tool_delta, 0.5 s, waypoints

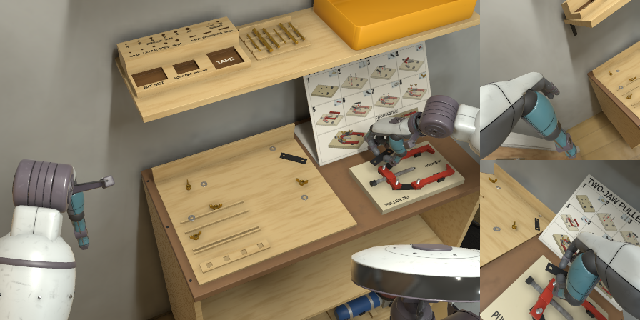R 381 1118 1081, -2 100 -1, -61 -1 79, 6, tips 24 38 134, 27 74 136, 9 56 78. L -358 877 694, 0 100 0, 40 0 -92, 119, tips 22 14 152, 30 -130 154, 6 -130 154. Base. Camera 1195, -1 72 69, 100 2 0

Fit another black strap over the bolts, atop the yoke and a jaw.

R466493514499501490494t501511495i502491495m500500500 L500500501500500500500 B500500500
